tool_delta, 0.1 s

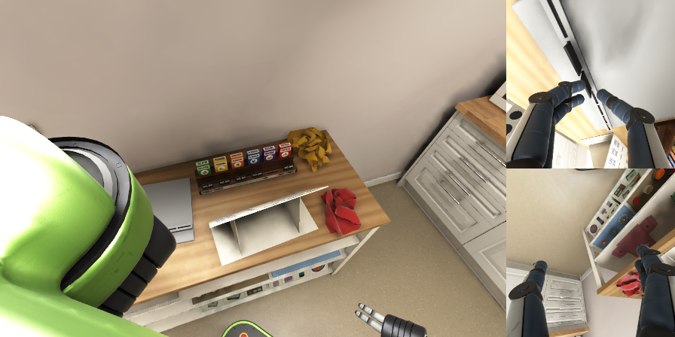R 383 853 81, 3 93 36, -84 -18 52, 126, tips 0 -75 146, 12 74 147, -12 74 147. L -532 886 401, 24 97 -2, 22 -3 98, 17, tips 0 18 145, 12 -16 147, -12 -16 147. Base. Head 32 52. Camera 975, 0 79 61, 100 0 0

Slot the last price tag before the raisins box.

R500500500 L521477494497490465499t500500500i500499500m500500500 B500500500 E500500
